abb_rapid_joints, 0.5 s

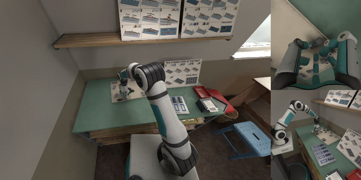R joints -30 43 89 0 48 -62, 580 295 58, 0 -1 -100, -3 100 -1, 33, tips 0 -25 147, 25 -8 108, 15 20 147, -14 20 147, -25 -9 108. Torso joints 652. Base. Camera 20 190 794, 64 1 -77, 1 -100 0
MoveAbsJ [-29.6,42.9,88.8,-0.3,48.3,-61.9], vmax, fine, tool0;
g_MoveTo 32.9;
Set_thumb [0.0,-24.9,147.1];
Set_index [25.3,-8.1,108.2];
Set_middle [14.5,19.6,147.2];
Set_ring [-14.0,19.7,146.8];
Set_little [-25.4,-8.7,108.3];
Set_torso [652.1];
Set_base [0.0,0.0,0.0];

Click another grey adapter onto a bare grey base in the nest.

MoveAbsJ [-29.7,46.1,88.5,-0.3,45.5,-61.9], vmax, fine, tool0;
g_MoveTo 33.0;
Set_thumb [0.0,-25.6,147.1];
Set_index [25.4,-8.1,108.1];
Set_middle [14.8,19.3,147.0];
Set_ring [-14.0,19.5,146.8];
Set_little [-25.6,-8.5,109.0];
Set_base [0.0,-0.1,0.0];
